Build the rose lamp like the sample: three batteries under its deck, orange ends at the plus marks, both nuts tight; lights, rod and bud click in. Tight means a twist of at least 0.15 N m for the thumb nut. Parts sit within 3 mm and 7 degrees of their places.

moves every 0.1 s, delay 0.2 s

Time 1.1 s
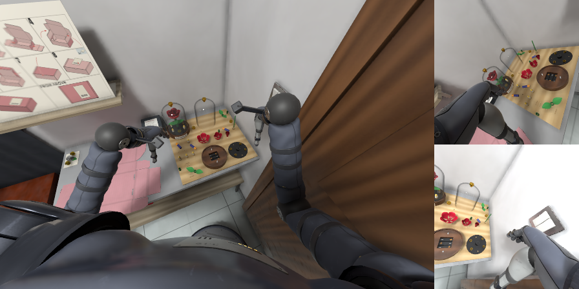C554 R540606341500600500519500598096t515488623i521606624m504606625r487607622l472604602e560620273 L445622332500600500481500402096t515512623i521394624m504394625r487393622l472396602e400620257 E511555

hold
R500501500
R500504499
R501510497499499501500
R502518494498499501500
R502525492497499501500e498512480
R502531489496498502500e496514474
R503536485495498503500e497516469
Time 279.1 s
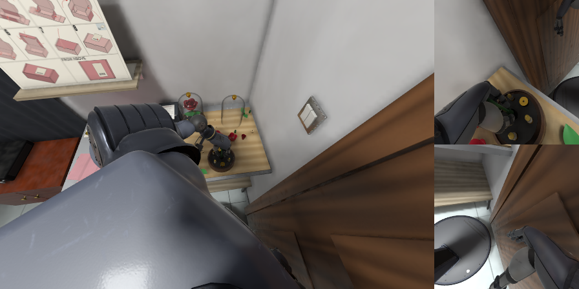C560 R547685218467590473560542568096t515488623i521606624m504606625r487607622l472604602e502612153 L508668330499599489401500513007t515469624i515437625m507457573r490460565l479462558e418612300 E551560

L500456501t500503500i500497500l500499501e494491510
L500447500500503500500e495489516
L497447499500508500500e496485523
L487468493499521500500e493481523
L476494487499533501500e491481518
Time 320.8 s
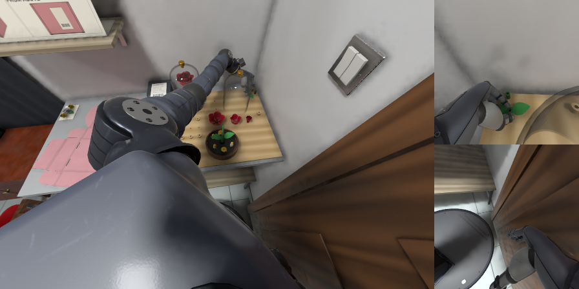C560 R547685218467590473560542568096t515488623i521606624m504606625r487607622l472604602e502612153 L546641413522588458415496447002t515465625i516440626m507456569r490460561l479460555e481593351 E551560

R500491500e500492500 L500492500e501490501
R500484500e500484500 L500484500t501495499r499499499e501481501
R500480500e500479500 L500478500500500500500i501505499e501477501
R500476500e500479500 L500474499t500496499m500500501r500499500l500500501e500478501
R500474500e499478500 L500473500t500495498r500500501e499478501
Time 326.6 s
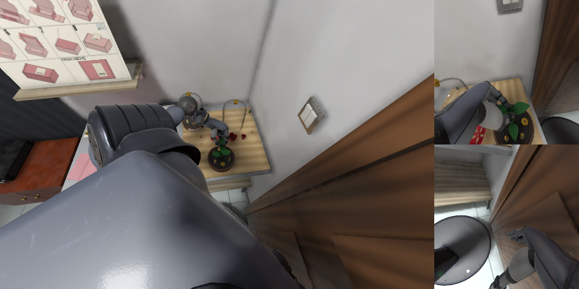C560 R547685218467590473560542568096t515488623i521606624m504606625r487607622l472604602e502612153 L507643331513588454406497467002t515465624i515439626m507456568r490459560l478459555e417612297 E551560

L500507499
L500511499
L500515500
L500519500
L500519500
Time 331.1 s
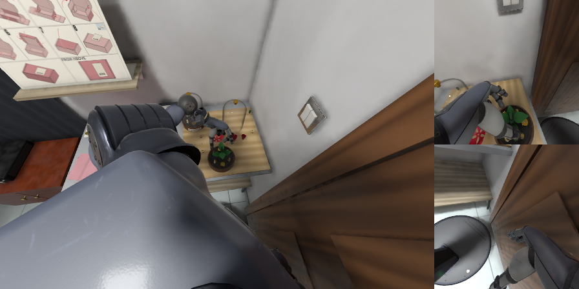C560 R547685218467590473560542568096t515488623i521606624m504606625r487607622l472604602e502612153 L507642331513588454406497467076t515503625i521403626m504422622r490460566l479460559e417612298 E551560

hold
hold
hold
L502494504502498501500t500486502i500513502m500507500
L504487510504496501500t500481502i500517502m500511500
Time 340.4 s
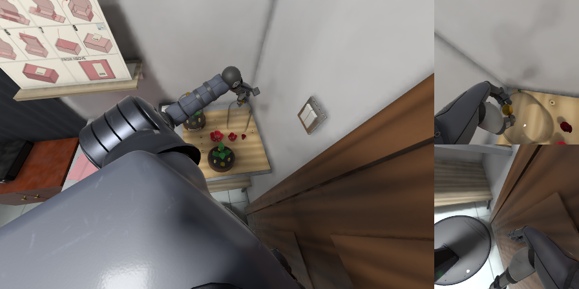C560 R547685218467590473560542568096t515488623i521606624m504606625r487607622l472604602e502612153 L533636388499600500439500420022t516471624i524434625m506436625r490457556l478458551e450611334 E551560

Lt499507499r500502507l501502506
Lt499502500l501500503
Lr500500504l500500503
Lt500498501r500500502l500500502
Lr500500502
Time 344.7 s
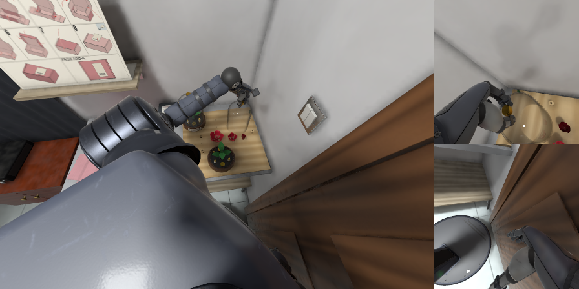C560 R547685218467590473560542568096t515488623i521606624m504606625r487607622l472604602e502612153 L533635387501600500439500420018t515471625i524440626m506438626r490460566l478461560e449611333 E551560

Lt502480494i499507498m500507497
Lt502482495i499507498r500500497l501500497
Lr500500497l501499497
Lt501484495
Lm499508497r500500497l500500498
L500499500r500500497l500500498
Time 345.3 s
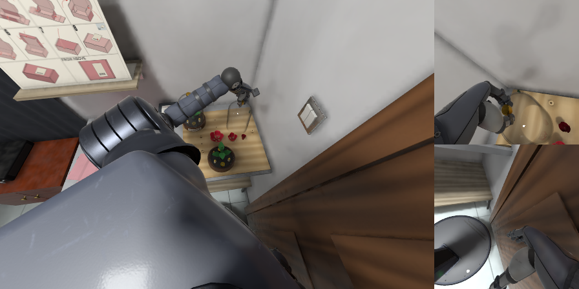C560 R547685218467590473560542568096t515488623i521606624m504606625r487607622l472604602e502612153 L533635387501600500439501420014t515468624i524440625m507438625r490460563l479461556e449611333 E551560

L500496500
L500491500i498508497r500499497l500499498
L500484500
L500479500
L501473500
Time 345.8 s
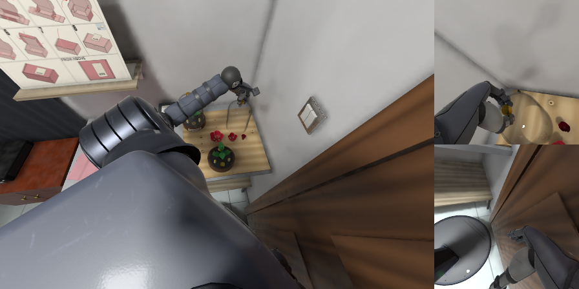C560 R547685218467590473560542568096t515488623i521606624m504606625r487607622l472604602e502612152 L533634387500600500439500420014t515468624i524440625m506438625r490460559l479460553e449611333 E551560

L500469499r500499499l500499499
L500464500
L500460499
L498458498r499499499
L495459495
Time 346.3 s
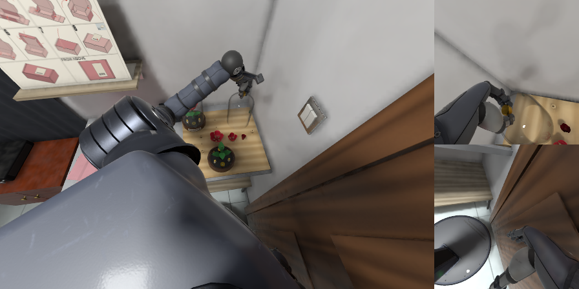C560 R547685218467590473560542568096t515488623i521606624m504606625r487607622l472604602e502612152 L533619387501600500439500420014t515468624i523440625m506438625r490458557l478459551e452606339 E551560

L486466486
L476475477
L469482474
L466485474e463487496
L465487476e452477496
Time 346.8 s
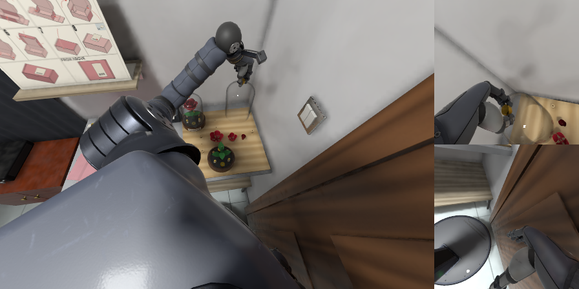C560 R547685218466590473560542568096t515488623i521606624m504606625r487607622l472604602e502612152 L527601381501600500439501421014t515468624i523440625m506438625r490458556l478459551e450601343 E551560

L464487478e458482491
L463487479e465489486
L462489480e467494481
L461490482e467495478
L460490484e468496475
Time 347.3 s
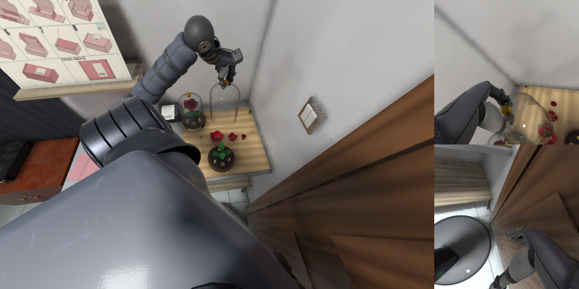C560 R547685218467590473560542568096t515488623i521606624m504606625r487607622l472604602e502612152 L508593369501600501439501420014t515468624i523440625m506438625r490458556l478459551e430594338 E551560

L459491487e470497472
L458492489e472498468
L457493491e473498465
L457494492e473497462
L456495495e479500463
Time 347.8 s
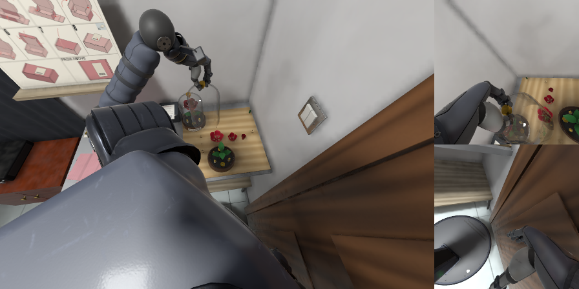C560 R547685218467590473560542568096t515488623i521606624m504606625r487607622l472604602e502612152 L486588361501600500439501421014t515468624i523440625m506438625r490458556l478459551e414593324 E551560

L456496497e484502465
L456499499e487502465
L456501501e492505469
L457503503
L458507505
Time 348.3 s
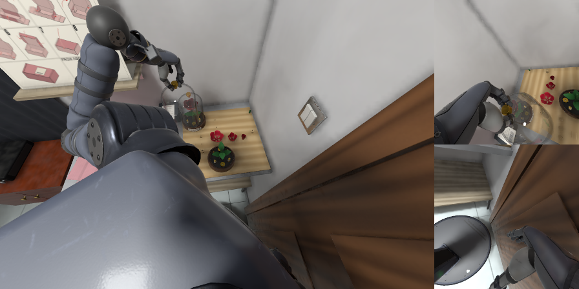C560 R547685218467590473560542568096t515488623i521606624m504606625r487607622l472604602e502612153 L463586358501600500439501421014t515468624i523440625m506438625r490458556l478459551e403594304 E551560

L459512507
L462517509
L469524509
L476532507
L487537504
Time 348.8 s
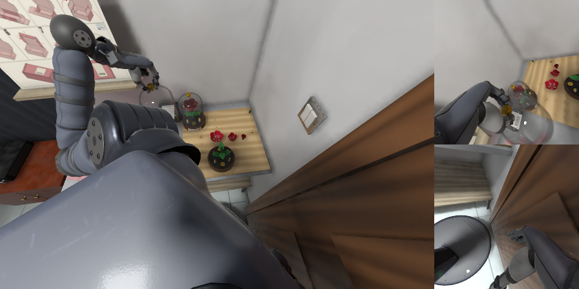C560 R547685218467590473560542568096t515488623i521606624m504606625r487607622l472604602e502612152 L440592362501600500439501420014t515468624i523440625m506438625r490458556l478459551e403598291 E551560

L496541502
L500541500
L501539499
L501535499
L501530500
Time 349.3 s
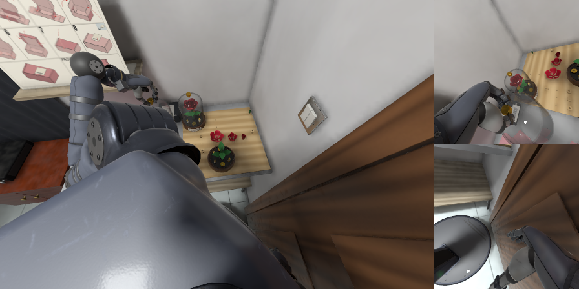C560 R547685218467590473560542568096t515488623i521606624m504606625r487607622l472604602e502612152 L433613364501600500439500420014t515468624i523440625m506438625r490458556l478459551e408606280 E551560

L500524500
L500520500
L501514499
L501510499
hold
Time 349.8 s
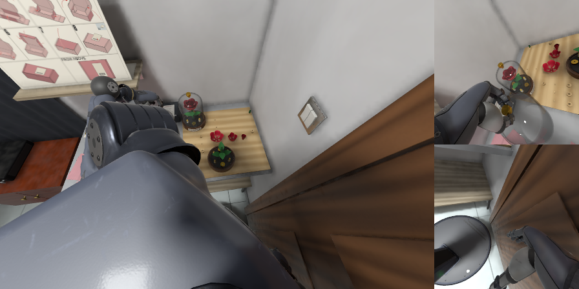C560 R547685218467590473560542568096t515488623i521606624m504606625r487607622l472604602e502612152 L433629364501600500439500420014t515468624i523440625m506438625r490458556l478459551e414611274 E551560

L500500500
hold
hold
hold
hold
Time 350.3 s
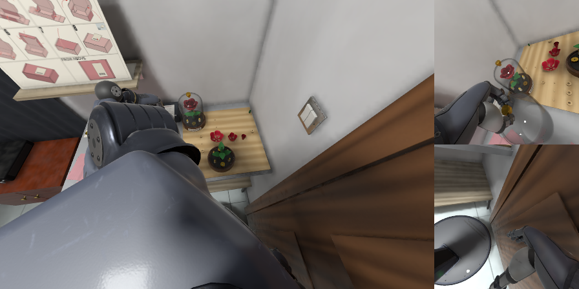C560 R547685218467590473560542568096t515488623i521606624m504606625r487607622l472604602e502612152 L433632364500600500440500420014t515468624i523440625m506438625r490458556l478459551e415612273 E551560

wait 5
L500503500
L500507500
L500508499
L500508499
L500507500
L500505500t500485495m500507497
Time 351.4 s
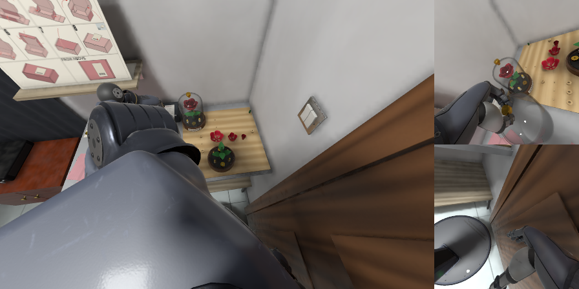C560 R547685218467590473560542568096t515488623i521606624m504606625r487607622l472604602e502612152 L433635364500600500439501420014t515468624i523440625m506438625r490458556l478459551e415613272 E551560

L500503500
L501502499t500488497i499506498m500505498
Lt500496499i500502499m500502499
L500500500t501501500i500499500m500499500
Lt501502500i500498500m500498500
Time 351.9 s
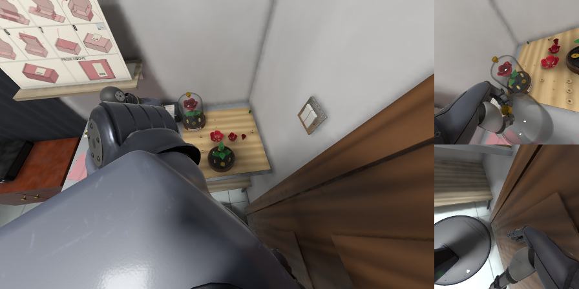C560 R547685218467590473560542568096t515488623i521606624m504606625r487607622l472604602e502612152 L433637364500600500440501420014t515468624i523441625m506438625r490458556l478459551e416613272 E551560

Lt500503500i500496500m500496500
Lt500503500i500496500m500495500
Lt500507500i500490500m500491500r500500503l500500503
Li500492500m500494500r500501504l500501503
Lt500504500r500502507l501502506
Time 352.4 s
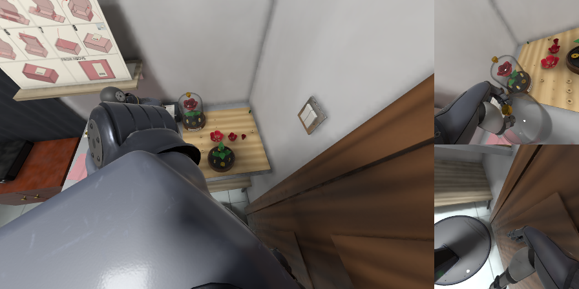C560 R547685218467590473560542568096t515488623i521606624m504606625r487607622l472604602e502612152 L433638364500600500439501420022t515472624i524436625m506434625r490458556l478459551e416613272 E551560

Li500499500r500500504
Lr500499503l500500503
Lr500500502l500500502
Lr500500502
hold
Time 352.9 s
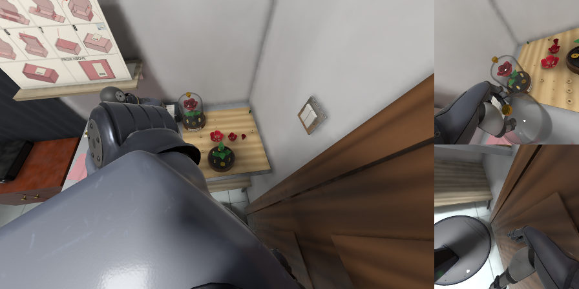C560 R547685218467590473560542568096t515488623i521606624m504606625r487607622l472604602e502612153 L433638364500600500439501420035t515478624i524429625m506428625r490458563l478460557e416613272 E551560

Lr500501501l501500501
hold
Lr500501501
L500498500
L500492500
L500483500
L500470500
L500458500
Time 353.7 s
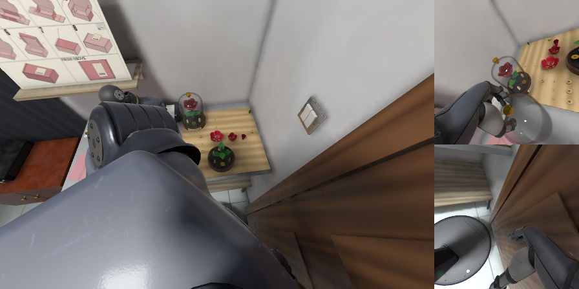C560 R547685218467590473560542568096t515488623i521606624m504606625r487607622l472604602e502612153 L433635364500600500439500420035t515478624i524429625m506428625r490460566l479461559e416613272 E551560

L500448500
L500442500
L500439500
L501440501e484478533
L501446500
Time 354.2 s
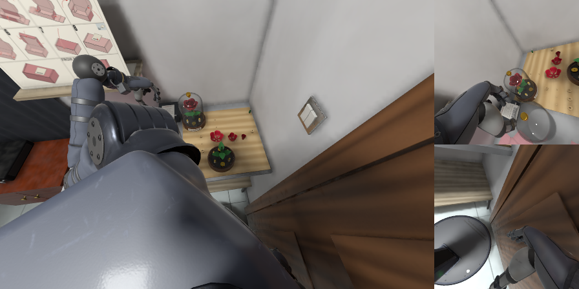C560 R547685218467590473560542568096t515488623i521606624m504606625r487607622l472604602e502612153 L433609364500600501439501420035t515478624i524429625m506428625r490460566l479461559e408605280 E551560

L500454500
L500466500
L500477500
L500489500
hold
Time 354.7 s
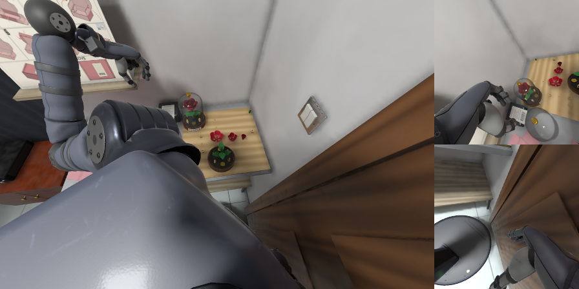C560 R547685218467590473560542568096t515488623i521606624m504606625r487607622l472604602e502612153 L433584364500600501439501421035t515478624i524429625m506428625r490460566l479461559e401594295 E551560

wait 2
L500500500t500503501i500495502m500504498
Lt500514502i498483502m499517487
Lt500525500i494473500m499524471
Lt500529498i493473497m500522456
Lt500522497i493482496m501512467
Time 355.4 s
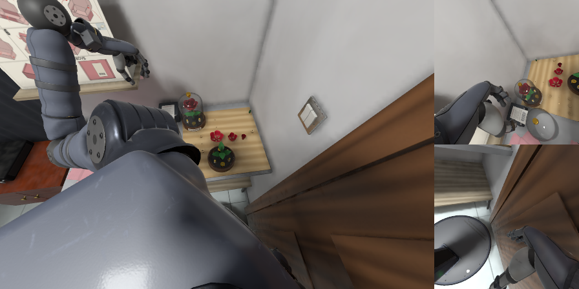C560 R547685218467590473560542568096t515488623i521606624m504606625r487607622l472604602e502612153 L433582364500600500439500420039t515482626i523422627m506435621r490460566l479461559e400593297 E551560

hold
Lm501501494
Li500499500m500499496
L501500500
L507501503499499500500
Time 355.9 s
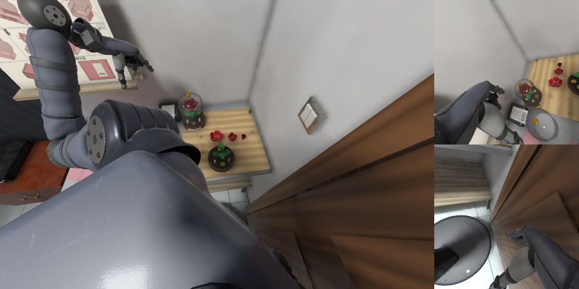C560 R547685218467590473560542568096t515488623i521606624m504606625r487607622l472604602e502612153 L433582364500600500439500420071t515512623i515395624m506457578r490460566l479461559e400593297 E551560

L515503506499498499500
L525509511499497498500
L534517515499497498500
L541524518498496497500
L546528520498495497500
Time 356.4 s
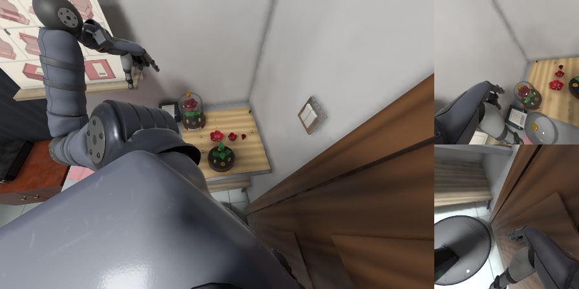C560 R547685218467590473560542568096t515488623i521606624m504606625r487607622l472604602e502612153 L439584367502600499442500419073t515512623i515394624m506456575r490460566l479461559e401593299 E551560

L548531520498495497500
L548532520499495496500
L547532520499495496500
L547532520499494496500e508497522
L547532520499494496500
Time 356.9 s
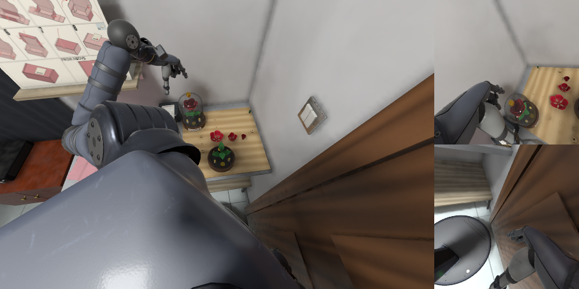C560 R547685218467590473560542568096t515488623i521606624m504606625r487607622l472604602e502612153 L464600377507600495448499414073t515512623i515394624m506456575r490460566l479461559e404594307 E551560

L547533520499495496500
L547533520499495496500
L547533520499495496500
L546534521499494496500
L546534521499494496500t500491502i500509502
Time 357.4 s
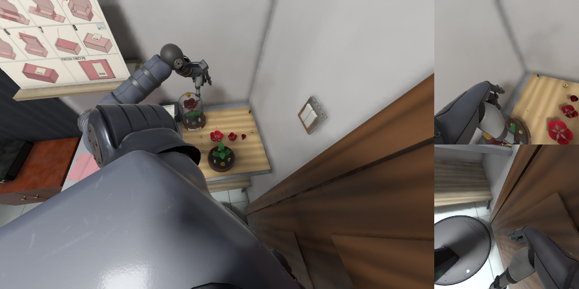C560 R547685218467590473560542568096t515488623i521606624m504606625r487607622l472604602e502612153 L490618388514599492457499410073t515512623i515394624m506456575r490460566l479461559e411592322 E551560

L546534520499495495500t500483502i500517502e537517521
L545534520499495495500i500516501e543528513
L546535520500494496500t500489500i500511500
L547535519500494496500t500491500i500511500
L547535519499495496500t500490500i500512500
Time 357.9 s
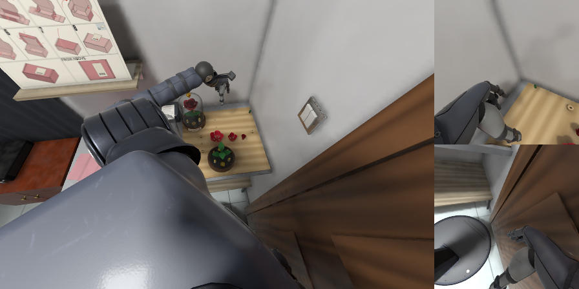C560 R547685218467590473560542568096t515488623i521606624m504606625r487607622l472604602e502612152 L515636398522597491466499406051t515498625i515410626m506456575r490460566l479461559e429597335 E551560

L546536519499495496500t500490500i500511500
L545537519500494496500t500491500i500512500
L544537518500494496500t500491500i500512500
L539534516500495496500t500491500i500506500
L532531513500496497500t500489500i500506500
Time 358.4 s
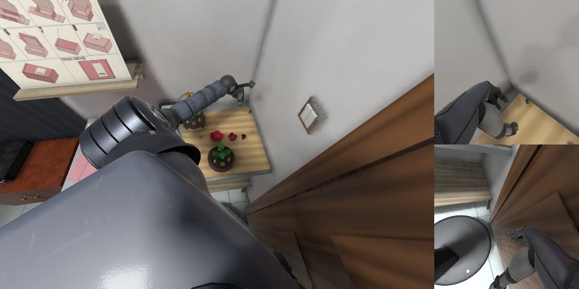C560 R547685218467590473560542568096t515488623i521606624m504606625r487607622l472604602e502612152 L540655409530595492475499403029t515484625i515426626m506456575r490460566l479461559e458610337 E551560

L522525508500497498500t500496499i500506499m500500499
L512518504500498498500t501488497i502516496m500500497r500500498l500500498
L504510502t500495499i500504499m500500499r501500500l500501500
Lt501487497i501509497m500500498r500500498l500500499
L500500500t499503501i498492502m500500502r500500501l500500501
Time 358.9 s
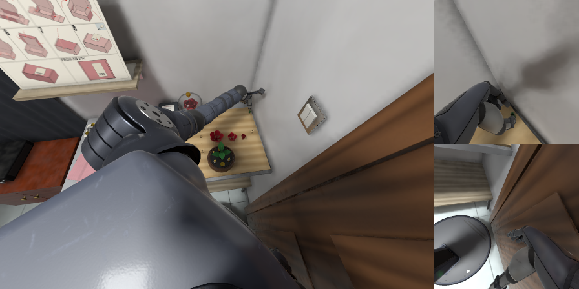C560 R547685218467590473560542568096t515488623i521606624m504606625r487607622l472604602e502612152 L555670415535593493481499402009t515472624i516440625m506456573r490460565l479461559e479611337 E551560

hold
hold
Lr500500501
hold
Li500499500
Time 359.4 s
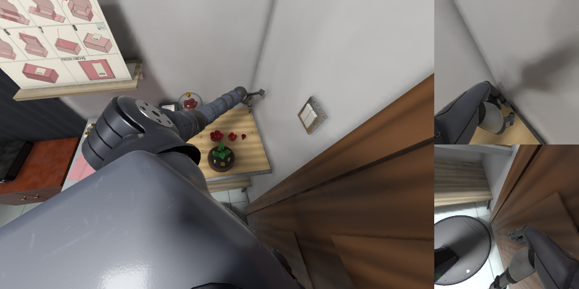C560 R547685218467590473560542568096t515488623i521606624m504606625r487607622l472604602e502612153 L555671415535593493481500402009t515470624i515437625m506456575r490460566l478461559e480611336 E551560

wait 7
L500505500
L500510500
L500513500501499500500
L500513500
L500512500
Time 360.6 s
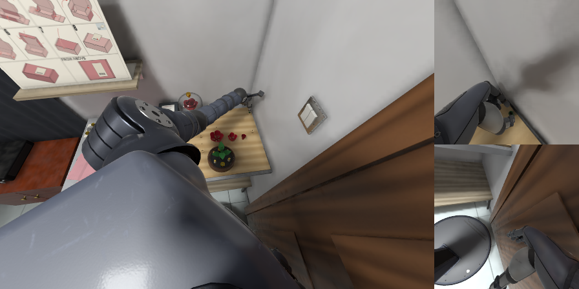C560 R547685218467590473560542568096t515488623i521606624m504606625r487607622l472604602e502612153 L555674415535593493482500402010t515471624i515436625m506456575r490460566l478461559e481611336 E551560

L500509500
L500506500
L500504500
hold
hold
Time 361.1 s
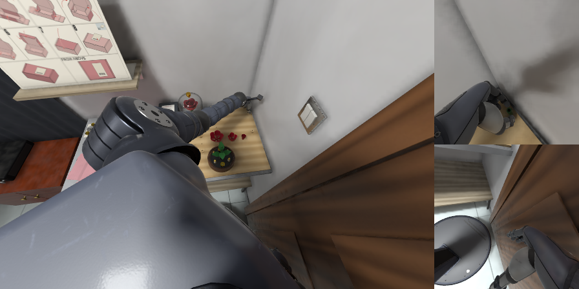C560 R547685218467590473560542568096t515488623i521606624m504606625r487607622l472604602e502612153 L555679415535593494482500402010t515471624i515436625m506456575r490460566l478461559e484611336 E551560

Lt500496500i500503500
Lt500495500i500504500
Li500504500
Lt500496500i500505500
Lt500496500i500505500
Lt500496500
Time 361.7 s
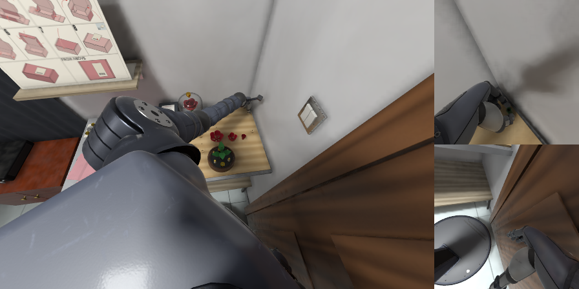C560 R547685218467590473560542568096t515488623i521606624m504606625r487607622l472604602e502612153 L555679415535593494482500402004t515467624i516440625m506456575r490460566l478461559e484611336 E551560

Lt501497499i501503499m500500499r500500499
Lt501494497i501507497m500500497r500500497l501500498
hold
Lt500491498i501508498m500500497r500500497l501500497
Lm500500497r500500497
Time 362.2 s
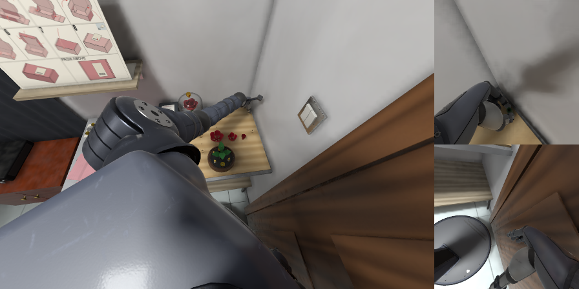C560 R547685218467590473560542568096t515488623i521606624m504606625r487607622l472604602e502612153 L555679415535593494482500402002t515465624i516442625m506456574r490460565l479461559e484611336 E551560

Lm500500497r500500497l500500498
Lm500500497r500500497l500500498
L500499500
L500492499500501500500m500500497r500499498l500499498
L498484497500503500500
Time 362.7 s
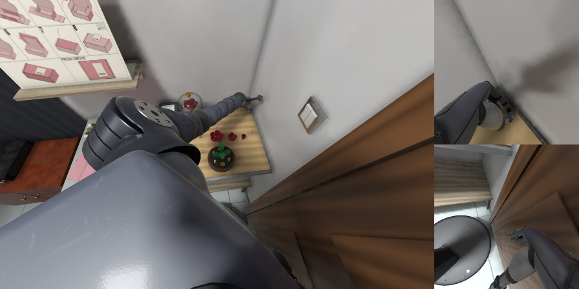C560 R547685218467590473560542568096t515488623i521606624m504606625r487607622l472604602e502612153 L555679415535593494482500402001t515465625i516443626m506456569r490460561l479461555e484611336 E551560

L491478486500508500500
L483475473499514500500t501493498m500500498r500499499l500499499
L477473461499519500500e440500498
L474472454500522500500e436493499
L473474450499523500500
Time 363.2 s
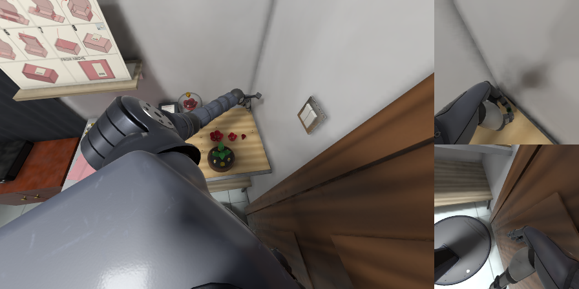C560 R547685218466590473560542568096t515488623i521606624m504606625r487607622l472604602e502612152 L552671409534593490471500404001t515465625i516443626m506456566r490459559l478460553e471613335 E551560

L474475449499523500500
L474476450499523500500
L472476450499523500500
L472477450499523500500
L472477450499522500500
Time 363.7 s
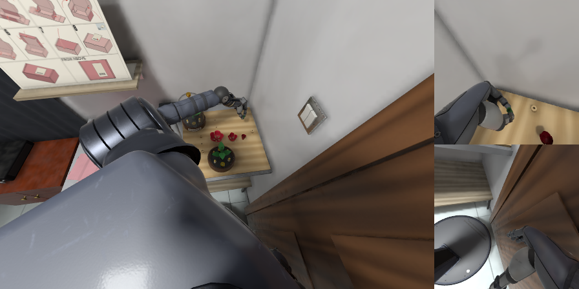C560 R547685218467590473560542568096t515488623i521606624m504606625r487607622l472604602e502612153 L537657383527594478435501424001t515465625i516443626m506455565r490458558l478459552e439605334 E551560

L472478449498522500500
L473479449498523500500
L473481449499523500500e473461498
L473482449499522500500e475471491
L475486453499520500500
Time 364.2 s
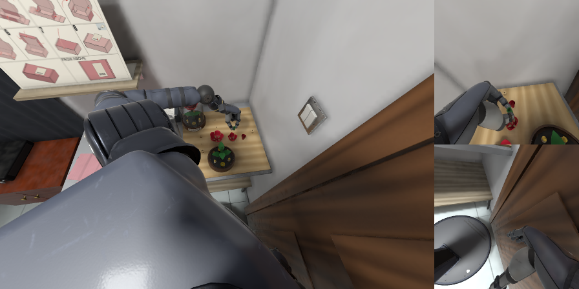C560 R547685218467590473560542568096t515488623i521606624m504606625r487607622l472604602e502612153 L521645355515594468410500457001t515465625i516443626m506455565r490458558l478459552e418584335 E551560

L478491460499517500500
L485499473499512500500
L492506486499508500500
L497507495
hold
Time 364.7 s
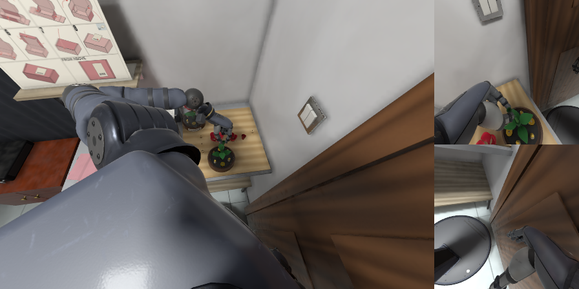C560 R547685218467590473560542568096t515488623i521606624m504606625r487607622l472604602e502612153 L509639332504594465401500488001t515465625i516443626m506455565r490458558l478459552e408577329 E551560

hold
hold
hold
hold
hold
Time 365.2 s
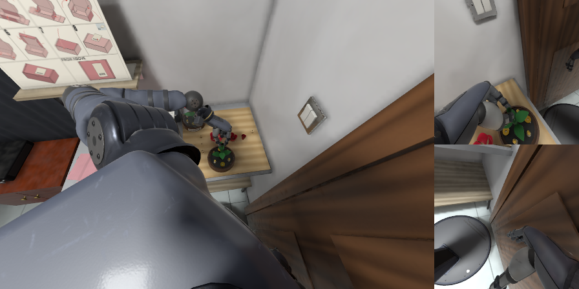C560 R547685218467590473560542568096t515488623i521606624m504606625r487607622l472604602e502612153 L508641331503593464400500492001t515465625i516443626m506455565r490458558l478459552e408577328 E551560

hold
L499501500
L499503500
L499504500
L500504500
L500504500
L500503500
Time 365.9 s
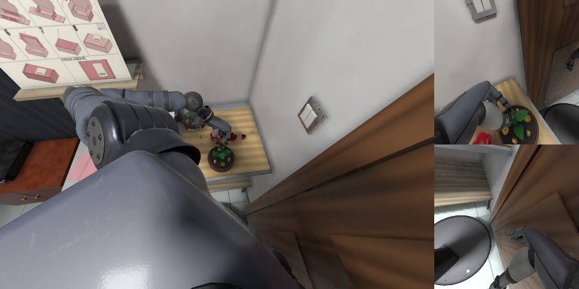C560 R547685218467590473560542568096t515488623i521606624m504606625r487607622l472604602e502612153 L507642331503593464400500492001t515465625i516443626m506455565r490458558l478459552e408577328 E551560

L500504500
L500509501
L500515501
L500518500
L500519500
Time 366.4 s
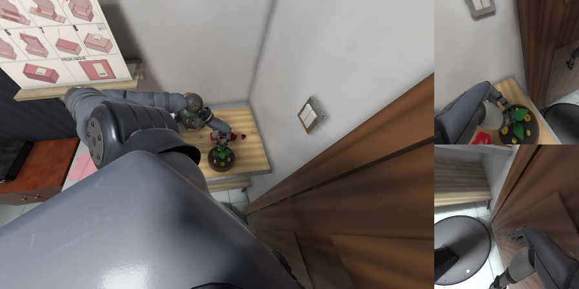C560 R547685218467590473560542568096t515488623i521606624m504606625r487607622l472604602e502612153 L508644331503593464400500492001t515465625i516443626m506455565r490458558l478459552e408578329 E551560

L500515499
L500511499
hold
hold
hold
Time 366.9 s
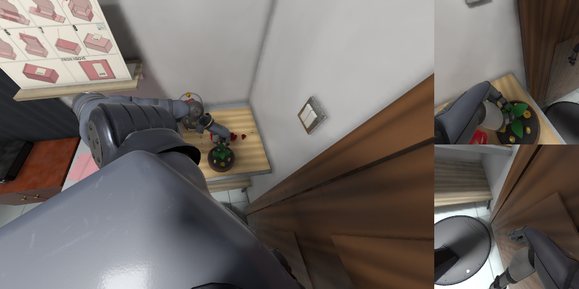C560 R547685218467590473560542568096t515488623i521606624m504606625r487607622l472604602e502612153 L508653331503593464400500492001t515465625i516443626m506455565r490458558l478459552e410583328 E551560

Lt500494498i501506498
Lt500498499i500502499
Lt500501500i500499500
Lt501502500i500498500
Lt501503500i500497500
